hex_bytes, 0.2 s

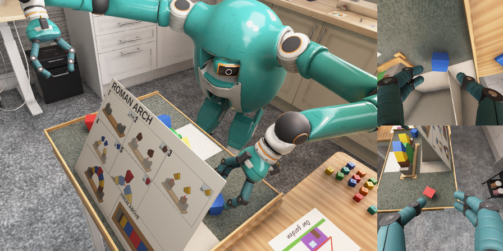R -360 421 736, 37 81 -46, -78 0 -63, 53, tips 0 -36 145, 12 34 147, -12 35 147. L 133 558 422, -50 86 -8, 16 -1 -99, 64, tips 0 41 145, 12 -40 146, -12 -40 146. Base. Camera 648, 5 64 77, 100 -8 0

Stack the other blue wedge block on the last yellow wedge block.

7FE7F87FA8008008009318008008008008008008008008008168008558008008008D78007CA80080083D800800837800800800800
